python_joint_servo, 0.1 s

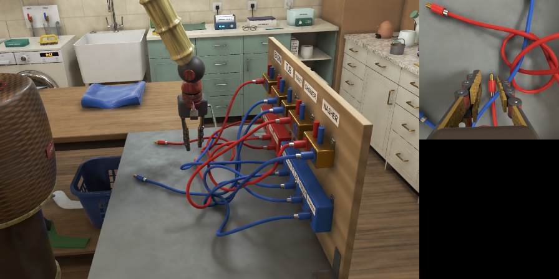R joints -13 45 36 75 28 25 -106, 610 196 80, -2 20 -98, 100 6 -1, 28. Torso joints 478. Base. Camera 593 -995 664, 5 90 -44, 100 -8 -4
arm.servo_j([-0.232, 0.779, 0.628, 1.306, 0.493, 0.443, -1.848])
arm.gripper.move(0.028)
torso.move(0.478)
base.move(0.000, 0.000, 0.000)

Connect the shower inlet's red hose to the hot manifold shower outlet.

arm.servo_j([-0.245, 0.840, 0.646, 1.254, 0.529, 0.405, -1.872])
